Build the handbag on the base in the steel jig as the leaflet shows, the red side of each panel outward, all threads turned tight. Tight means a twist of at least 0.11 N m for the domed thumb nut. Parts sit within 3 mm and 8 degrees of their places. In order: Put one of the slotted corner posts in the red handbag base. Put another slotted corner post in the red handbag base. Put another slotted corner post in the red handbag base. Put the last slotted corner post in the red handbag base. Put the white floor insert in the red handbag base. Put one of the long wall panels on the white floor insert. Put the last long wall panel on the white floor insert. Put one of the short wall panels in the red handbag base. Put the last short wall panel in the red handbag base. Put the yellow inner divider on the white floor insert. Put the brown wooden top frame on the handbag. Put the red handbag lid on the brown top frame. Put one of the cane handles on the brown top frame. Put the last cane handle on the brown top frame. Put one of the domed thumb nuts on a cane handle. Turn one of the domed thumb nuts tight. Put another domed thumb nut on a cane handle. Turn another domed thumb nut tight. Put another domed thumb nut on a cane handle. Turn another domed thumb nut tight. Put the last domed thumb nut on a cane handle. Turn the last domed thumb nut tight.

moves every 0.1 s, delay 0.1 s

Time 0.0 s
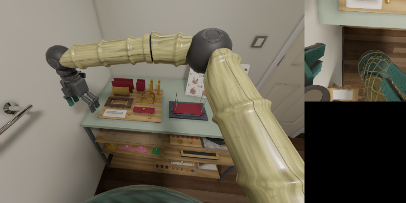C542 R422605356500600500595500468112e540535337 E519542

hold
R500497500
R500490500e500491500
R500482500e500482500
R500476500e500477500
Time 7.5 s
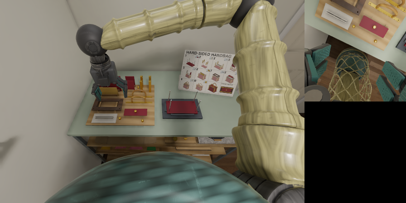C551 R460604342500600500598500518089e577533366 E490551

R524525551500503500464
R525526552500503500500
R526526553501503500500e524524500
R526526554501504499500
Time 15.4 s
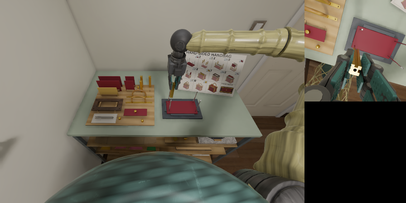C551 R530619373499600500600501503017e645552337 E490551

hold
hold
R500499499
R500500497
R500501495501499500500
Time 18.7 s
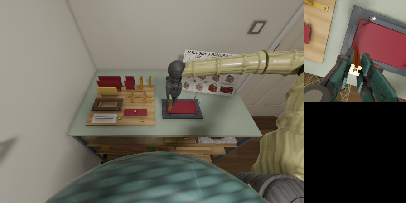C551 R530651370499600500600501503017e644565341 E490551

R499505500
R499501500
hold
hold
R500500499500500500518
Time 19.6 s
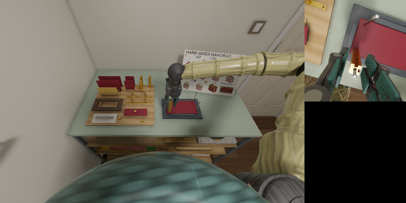C551 R530653370499600500600501503035e643566341 E490551

hold
R499488500
R498476502
R495465509e498488500
R490462518e492487505
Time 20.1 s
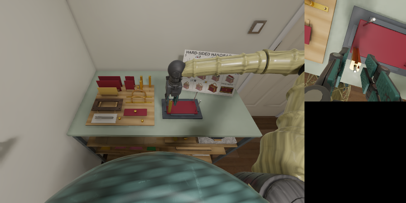C551 R530648370499600500600501503035e644563341 E490551

R483473532e480487515
R477488544e471492523
R474497548500501500500e466498526
R474500548500501500500e466500525
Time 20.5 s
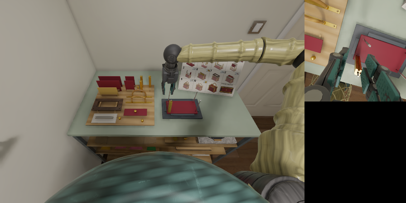C551 R523636384499600500600501503035e636559346 E490551

R475499548e464499524
R474499549e463500523
R474500549501501500500e462502522
R474500548e463503520
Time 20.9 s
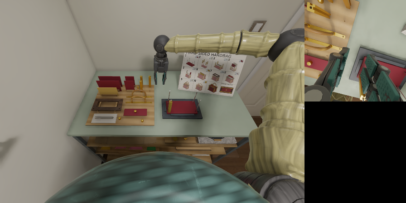C551 R512636405499600499600501502035e620558357 E490551

R475499548
R476501547
R479509540
R484517530
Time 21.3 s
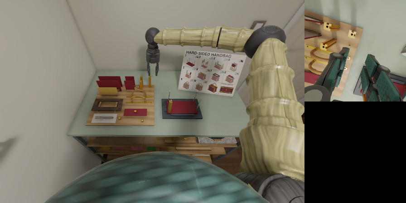C551 R501635426499600499600501501035e603560366 E490551

R491520518
R497520507
R500516502
R500511500
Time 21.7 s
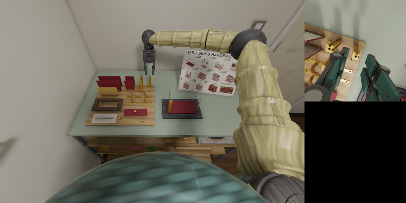C551 R496643435499600499600501501035e594564369 E490551

R499507499
R499504499
R500502500
hold
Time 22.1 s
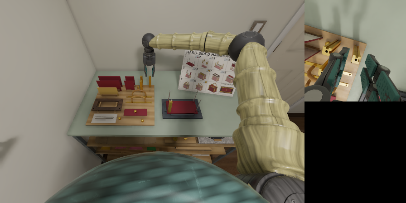C551 R496647435499600500600501501035e594566369 E490551

hold
hold
R500505499
R500511499
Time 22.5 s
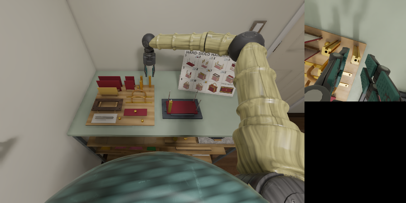C551 R496647435499600500600501501035e594566369 E490551

R500516500500499499500
R500517500
R499516499500500500500
R500513499
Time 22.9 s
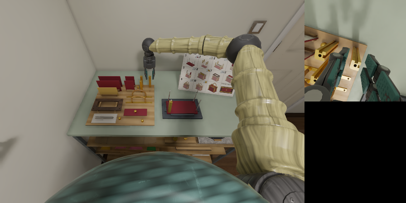C551 R496654435500600500600500502035e593568370 E490551

R500507500
hold
hold
R500499499500500500465
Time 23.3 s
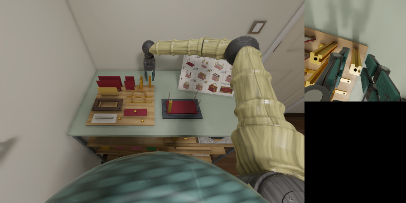C551 R496657435499600500600501502035e593570370 E490551

hold
hold
hold
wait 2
R499490500
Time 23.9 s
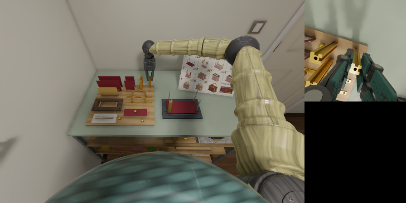C551 R497657435499600500600501502017e593570370 E490551

R499478500
R500467499500501500500e506488497
R502460496500503500500
R510453488500512500500
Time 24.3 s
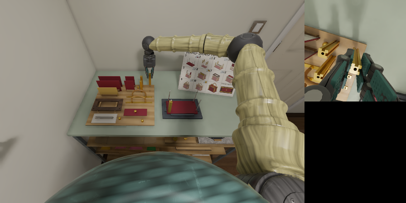C551 R497649435499600500600501501017e594567369 E490551

R519450478500523500500
R527456466500533500500
R533465459499541500500
R536472456499544500500
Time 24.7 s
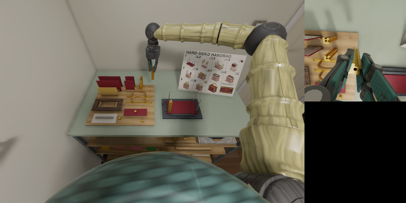C551 R504629426499600501595501470017e606555364 E490551

R537474455499545500500e546485471
R535476456499544500500
R533478459499541500500
R529481464498536500500
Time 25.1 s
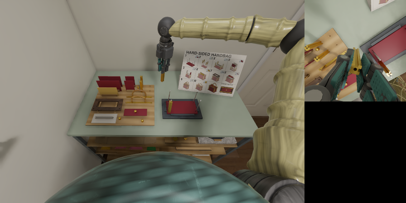C551 R520617406499600502556502417017e626548351 E490551

R525486469498531500500
R519497476499524500500
R513508483499517500500
R507512490499510499500
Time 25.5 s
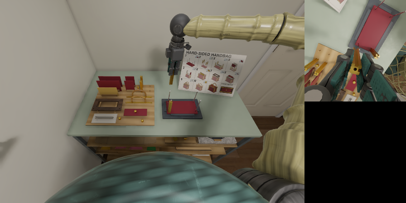C551 R531612393499600501513502401017e639545340 E490551

R502512496500505499500
R500510498500502500500
R500507499e502506500
R500505499e501506501
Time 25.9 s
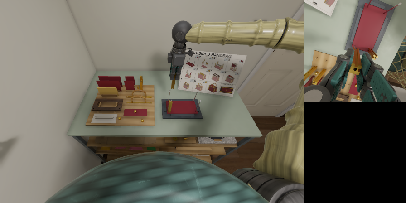C551 R533617390499600501503501400017e641546339 E490551

R500504500
hold
hold
hold
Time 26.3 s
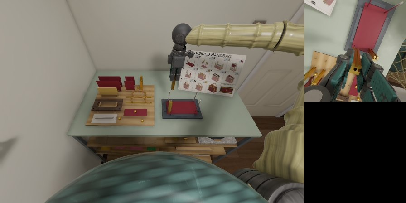C551 R533619390499600501503501400017e642548339 E490551

R498499499
R496500499
R494501500
R494501500
R494501499500499499500
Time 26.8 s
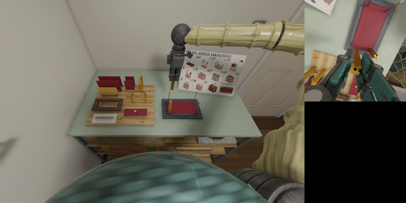C551 R532619390499600501503501400017e641548340 E490551

R495501499
R495501499
R497502499
R499503499
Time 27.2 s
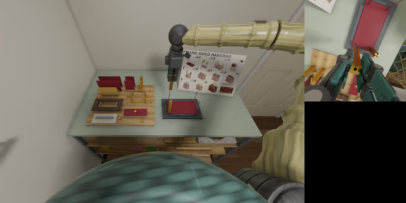C551 R530620390500600501503501400017e639547341 E490551

R499504500
R499504500
R499504500
R500504500
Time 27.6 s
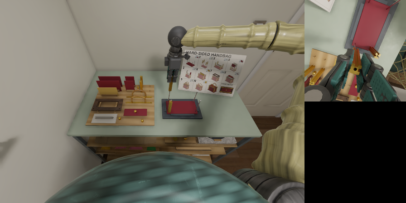C551 R530622390500600501503501400017e638548342 E490551

R500504499
R500504499
R500504500
hold
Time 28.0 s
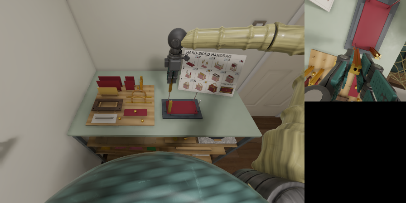C551 R530624390500600501503501400017e638549342 E490551

hold
R499500499
hold
hold
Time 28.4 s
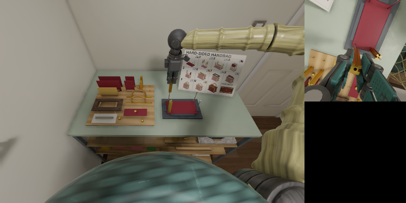C551 R530624390500600501503501400017e638549342 E490551

R499509500
R499520500
R500527500
R500531500
